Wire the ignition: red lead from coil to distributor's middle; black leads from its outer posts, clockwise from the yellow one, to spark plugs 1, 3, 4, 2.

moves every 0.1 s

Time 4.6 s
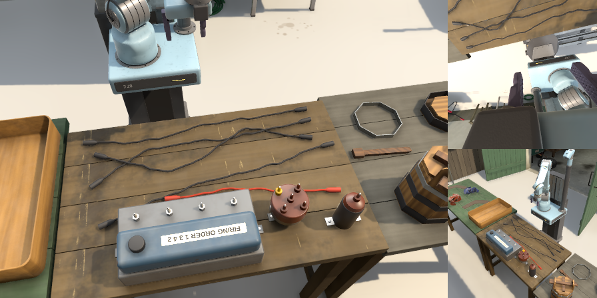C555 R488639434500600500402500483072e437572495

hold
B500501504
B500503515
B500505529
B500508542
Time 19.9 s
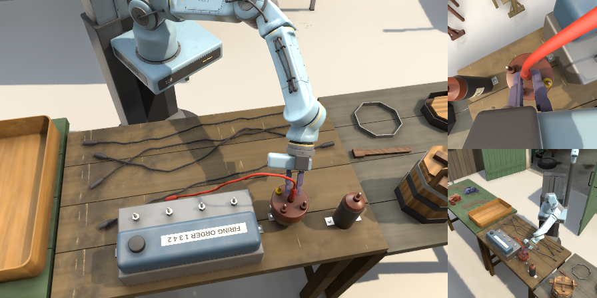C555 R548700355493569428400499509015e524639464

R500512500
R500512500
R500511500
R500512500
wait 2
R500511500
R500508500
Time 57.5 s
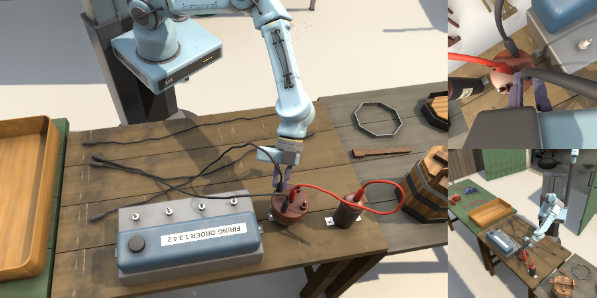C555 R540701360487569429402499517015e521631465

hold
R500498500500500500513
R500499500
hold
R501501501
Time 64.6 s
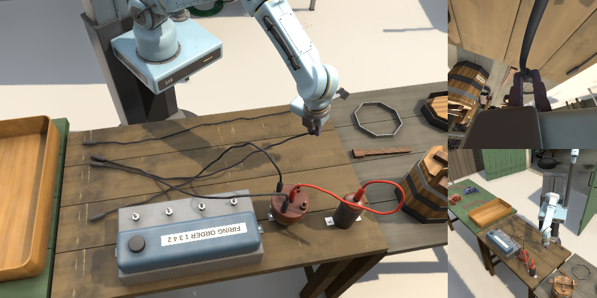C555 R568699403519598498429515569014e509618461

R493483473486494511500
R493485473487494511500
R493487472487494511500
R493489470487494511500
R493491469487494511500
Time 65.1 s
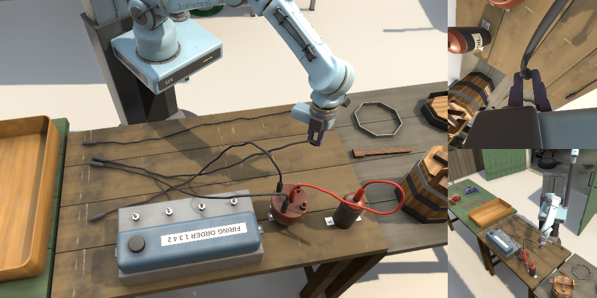C555 R564692387500597475418514556014e514623462

R493493468487494511500
R493495468487493511500
R493495468486493511500
R492495468486494511500
R493496468487494511500
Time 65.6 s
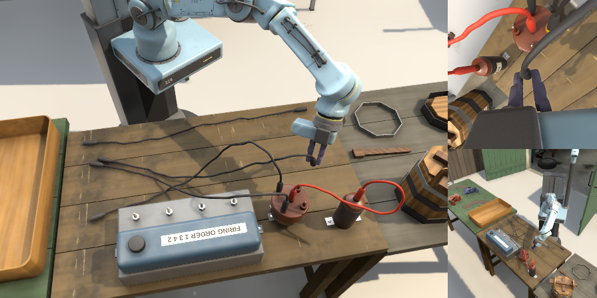C555 R560689370485586451410509542014e518633459

R492498468487494511500
R491499468487493511500
R491501468487493510500
R491508470489495508500
R492515475492497506500
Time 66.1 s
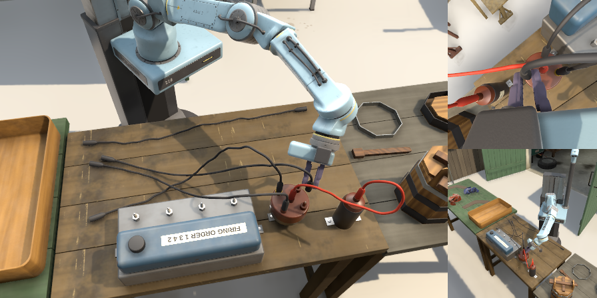C555 R556690353478569432405500531014e518645453

R495516484495498504500
R498513493
R500506499
hold
hold
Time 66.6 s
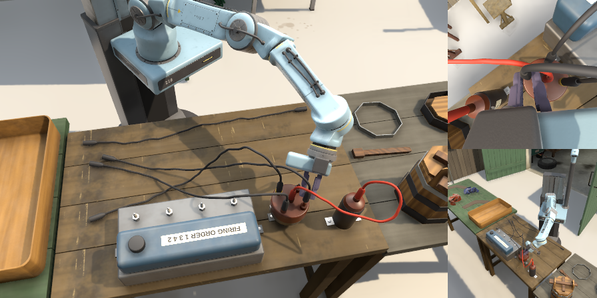C555 R555695350477567429405499530014e518650451

hold
hold
hold
R500501499
R500503499
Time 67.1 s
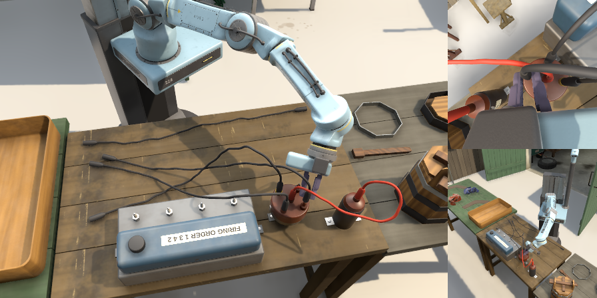C555 R555695350477567429405499530014e518651451

R500506499
R500508499
R500510499
R500512500
R500512500
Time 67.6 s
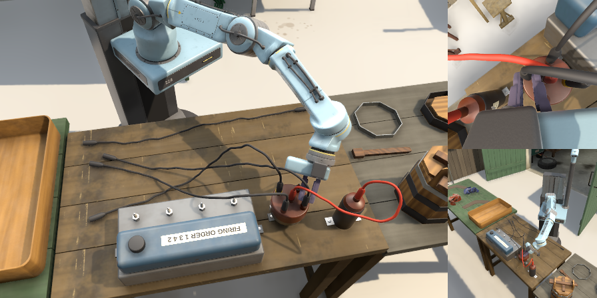C555 R555700349477567429405499530014e519653450

R500512500500500501500
R500511500
R499512500
R499511500
R499512500
hold
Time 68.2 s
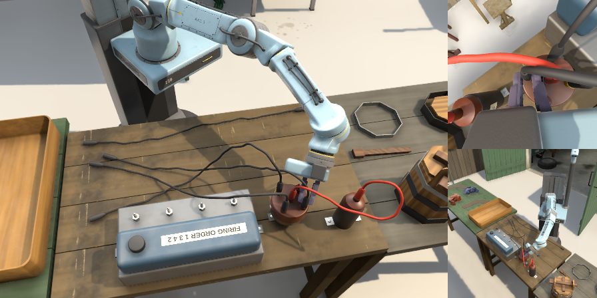C555 R555702349477565428404498529014e519655450

hold
R499511500
R499509500
R499505500501500500500
R499502500
R499500500
R499498500500500500500
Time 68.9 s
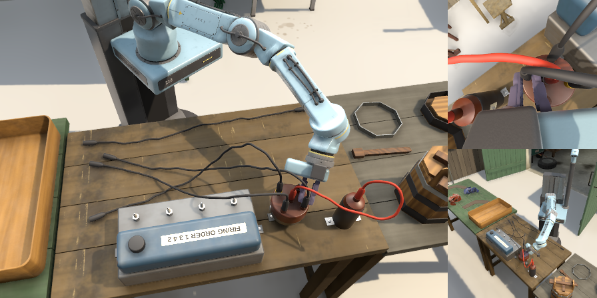C555 R555702349477566428404498529014e519654451

hold
hold
R500499500500500500510
R500499500500500500505
R499500500
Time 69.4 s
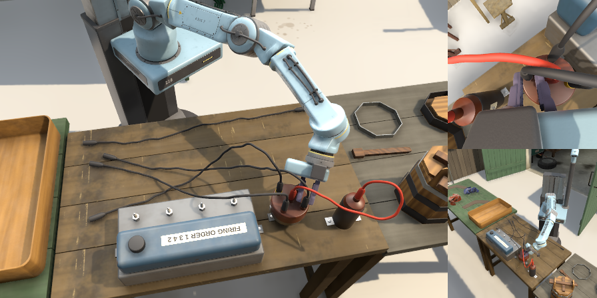C555 R555701349477566428404499529019e519654451

R500500501
R501497505
R504493513501501499500
R509490527503502497500
R513490538506504494500
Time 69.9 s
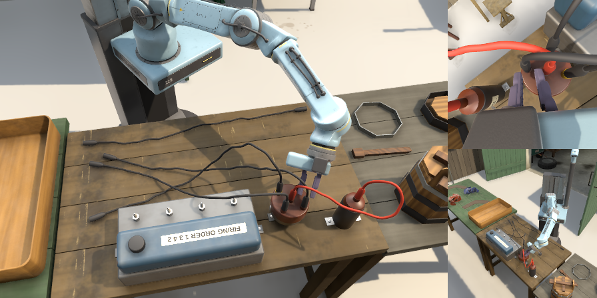C555 R557699355478567429405500530019e522648456

R512495542508506491500
R509501541510508488500
R506505538512508487500
R504505534512508487500
R503505533511509487500
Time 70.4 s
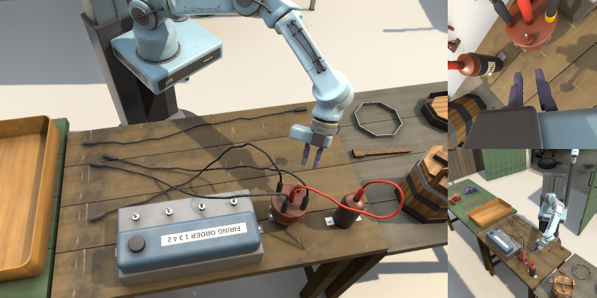C555 R561699376486583446411513544019e522632466

R503506532511509488509
R503506532512508488500
R502506532512508487500
R502506532511508487500
R502506531511508487500
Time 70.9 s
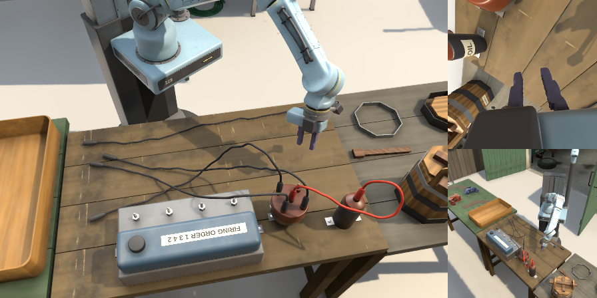C555 R563702394500594466424522562028e518620470

R502506531512508487500
R502505532512508487500
R503506533511508487500
R503506532511508487500
R502506532512508487500
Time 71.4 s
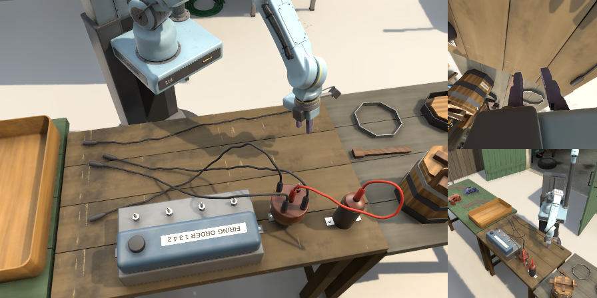C555 R564706412520597485441524577028e510610470

R502505530512508487500
R503506530511508487500
R502507531511508487500
R502507531511508487500
R502508530512507487500
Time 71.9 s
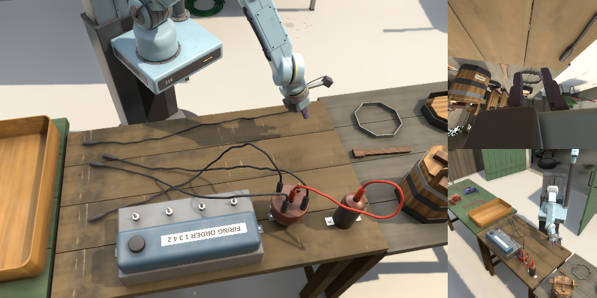C555 R565709429542591500460519590028e499604464

R503507527511507488500
R502507524509506490500
R502508522508506491500
R501509519508505491500
R501508517507505492500
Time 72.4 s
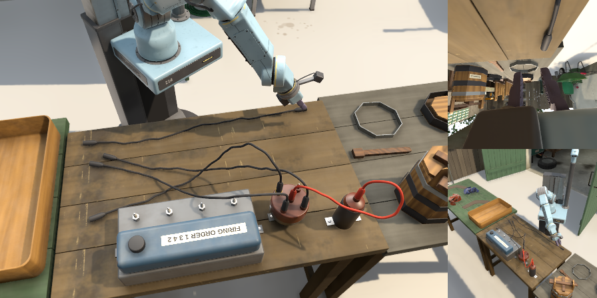C555 R566714442559580509474509596028e484611444

R501508516507505492500
R502512515507505491500e464558449
R502515512507505491500
R502513509505503494500
R501510505502501497500
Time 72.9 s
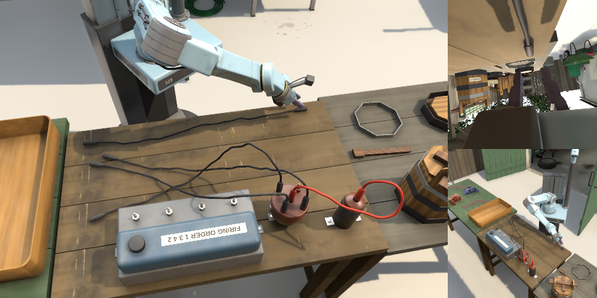C555 R567720449570570512483500599028e468637422

R500506502
hold
hold
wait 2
R502503501
R503506502500499501500
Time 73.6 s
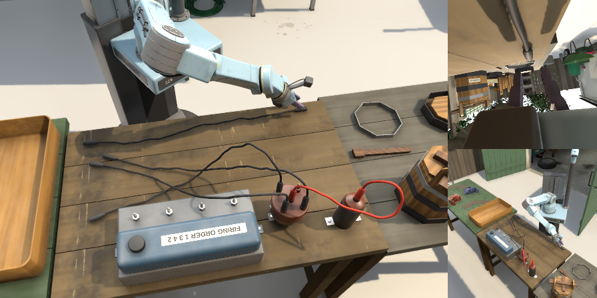C555 R567722450571569512483500599028e467641420

R505510503500499502500
R507513503499499503500
R507515502
R505514501500500501500
R502510500
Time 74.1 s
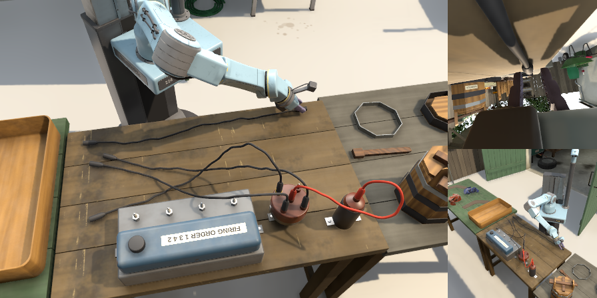C555 R570729451568572513482500598028e473644421

R501506500
hold
hold
R500500500500500500472
hold
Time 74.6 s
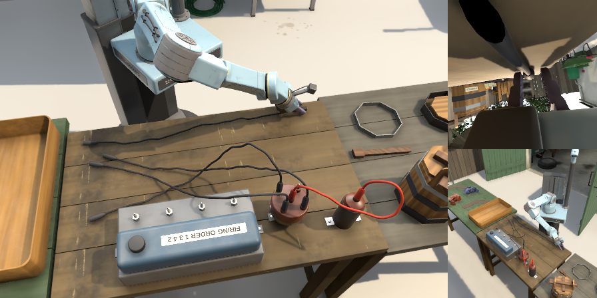C555 R571730451568572513482500598027e474646421

hold
hold
hold
hold
hold
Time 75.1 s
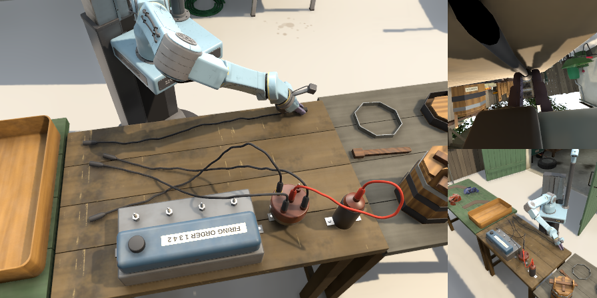C555 R571730451568572513482500598015e474646421

hold
R500493499
R499486498499499501500
R498480495497497504500
R498477492496496507500
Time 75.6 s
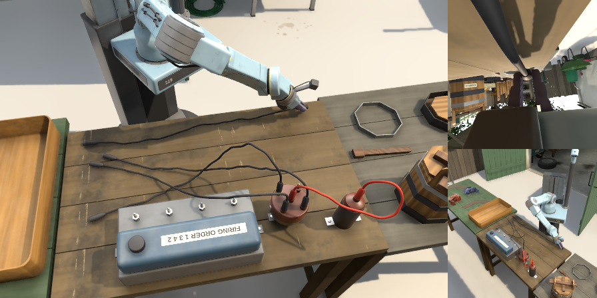C555 R570724450565575513479502598015e476636425

R499476491495496507500
R499479490495496507500
R498484488495496507500
R499484488494496507500
R498484486493495509500e527475547
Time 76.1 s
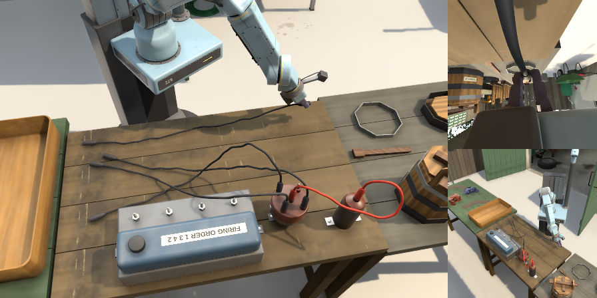C555 R569714443554584509470509595015e491609452

R497482482492494511500e523481543
R495479477491493513500e521486540
R495478473490493514500
R495480471489492514500
R495481470489492514500
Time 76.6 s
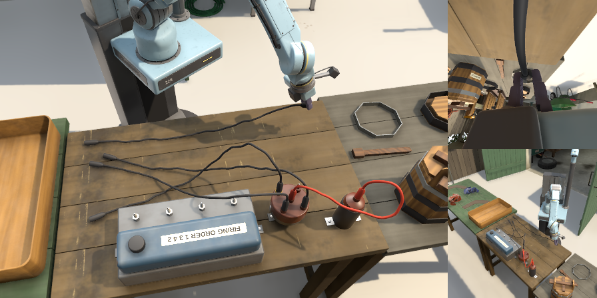C555 R567702430532595499454516587015e502602471

R494481468489492515500
R495484468490492515500
R495487467490492514500
R495488465489492514500
R495489464489492514500
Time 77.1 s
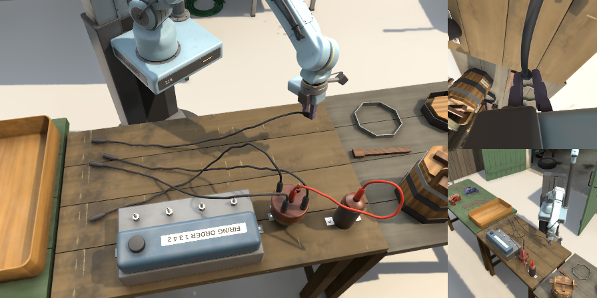C555 R564693412507598483437518576015e510607475

R495491464489492514500
R495493463489492514500
R495494463490492514500
R495496463490492514500
R494497463489492514500
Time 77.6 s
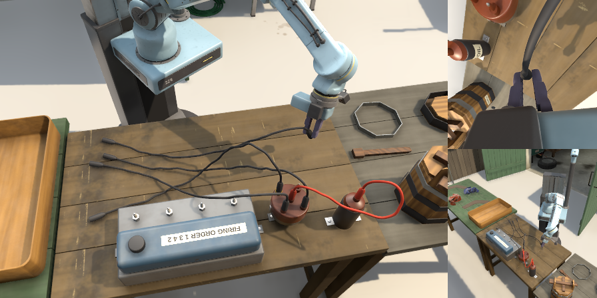C555 R561689391486592464422512562015e517619470

R494497463489492514500
R494496463490491513500
R492497463490491513500
R489498463489492514500
R488503464490493513500
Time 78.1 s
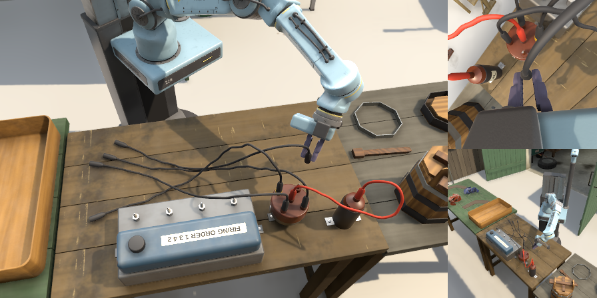C555 R557688371471577444412501547015e521633463

R488511468493494510500
R488515475495496506500
R493515486497498503500
R498511496
R500506499
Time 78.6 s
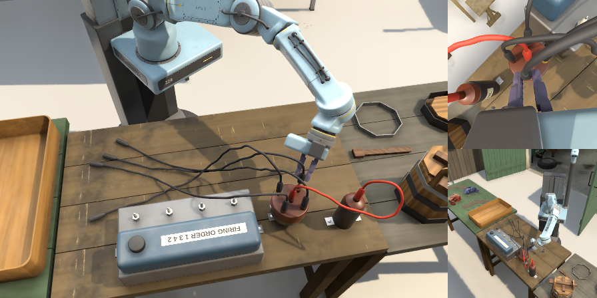C555 R553695362468571437410497543015e521642458

hold
hold
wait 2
R499501500499500500500
R499502500498500501500
R500505500
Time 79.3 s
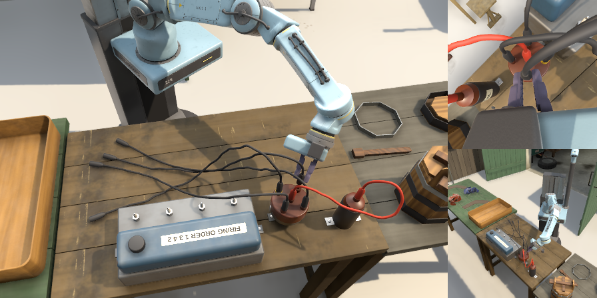C555 R553695362467570436410497543015e522642458

R500508499
R500511499499500500500
R500511500
R500511501
R500512500
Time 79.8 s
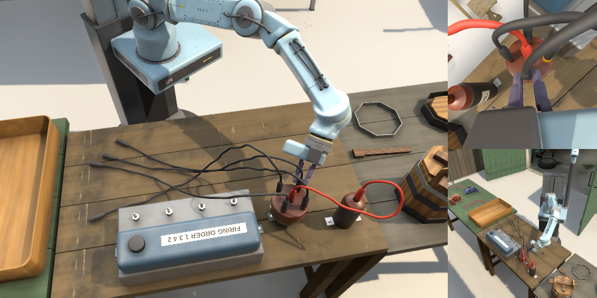C555 R553700362467569435410497543015e523645458

R500512500
R500512500
R499511500
R499512500
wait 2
R500510500
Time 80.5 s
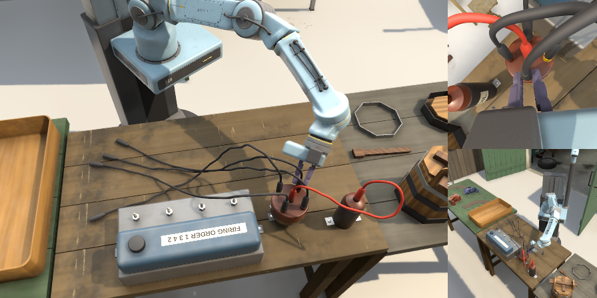C555 R553701362467568434410497543015e523646458

R500508500
R499505500501500500500
R499501500500500500500
R499499501
R500498501
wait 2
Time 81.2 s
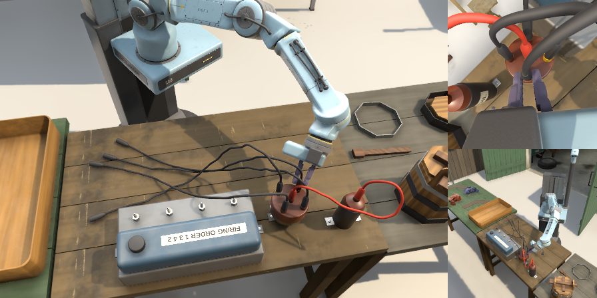C555 R553701362467568434409497542015e523646459

R500499500500500500517
hold
hold
R500500501
R502497505
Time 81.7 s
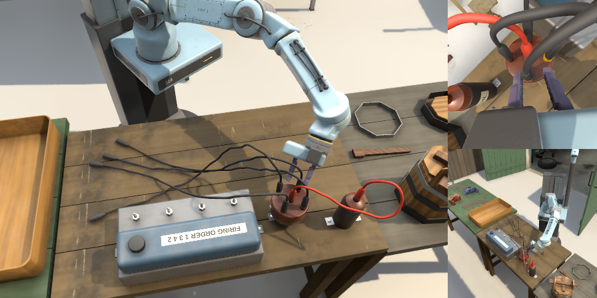C555 R553701362467568434409498542032e523646459

R506493512
R513490525501499501500
R516489534502497502500
R502488536504495504500
R483486532505493505500
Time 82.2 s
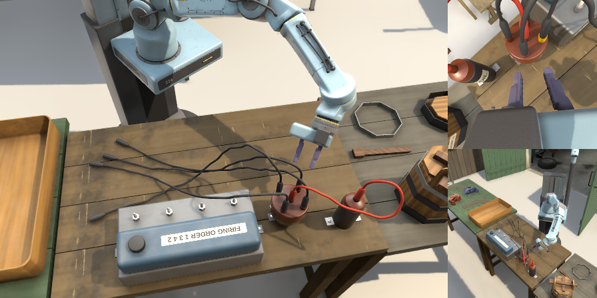C555 R557696375468569435408493538032e526636470

R466486522507490506500
R456487512509487508500
R453489505510487509500
R457490503510487509500
R459491502510486509500
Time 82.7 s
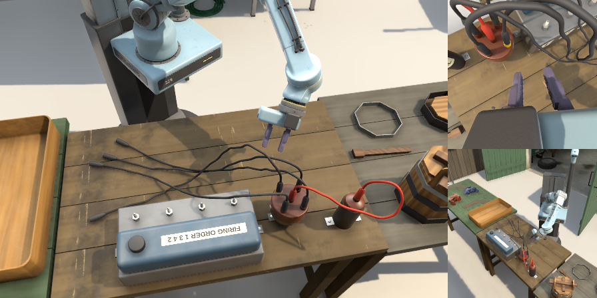C555 R535689382472575440404475514032e515612475

R458492500509486509500
R458494499509487509500
R458496498510487509500
R458497497510486509500
R457499496510486509500
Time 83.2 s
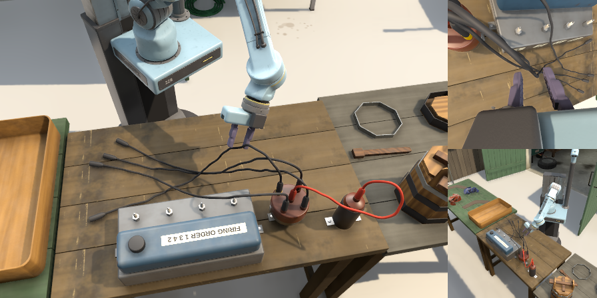C555 R512686381474581447410460483032e499600471

R458501496510487509500
R458503495509487508500
R458504494509487508500
R458506493510487509500
R458507492510486509500
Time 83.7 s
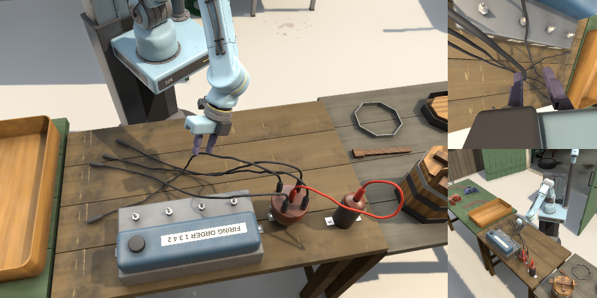C555 R489688378473585455426452453032e483595462

R459508492509486509500
R458509492509486509500
R459511491510487509500
R460512490510487509500
R460512490509486509500
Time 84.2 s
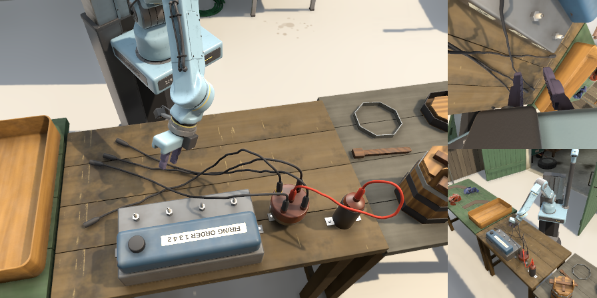C555 R467694374469588464450452428032e471596453

R460513490509486508500
R461514490510486508500
R461514489509487509500
R461514489509487509500
R461514490509486509500
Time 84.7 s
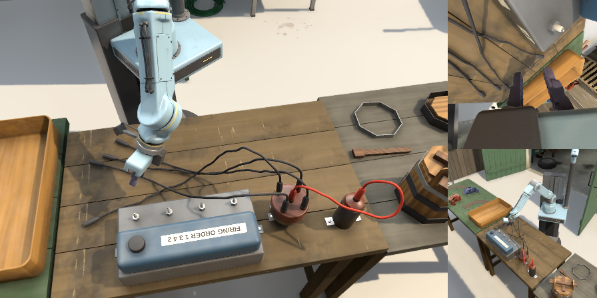C555 R445701368463588471479461410032e459601443

R460515490510486509500
R462516489510486509500
R462517489509486508500
R463518490509487508500
R464520491509487509500
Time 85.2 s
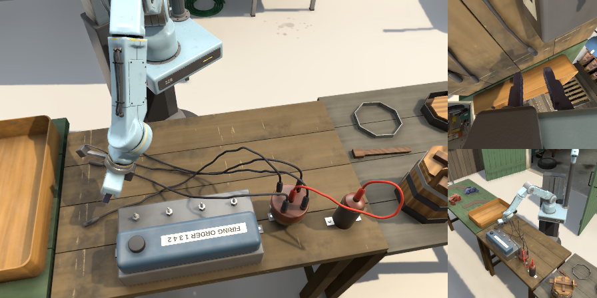C555 R424710362456587476509478403032e449610433

R470523492507489507500
R476524494505492505500
R485520496503495503500
R493515499
R498507500
